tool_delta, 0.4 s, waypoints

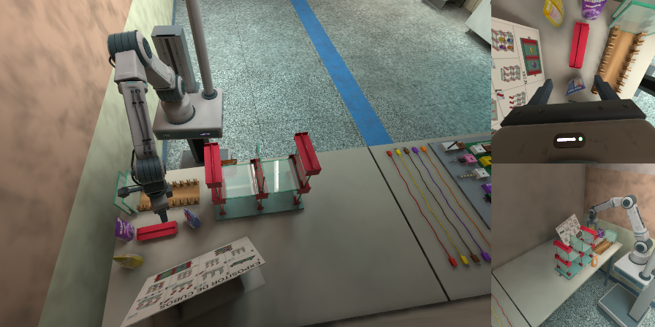R -305 744 276, -16 98 -13, -44 5 90, 82. Base. Camera 1825, -1 85 53, 100 1 0

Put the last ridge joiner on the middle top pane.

R551517649490502524500 B500500500
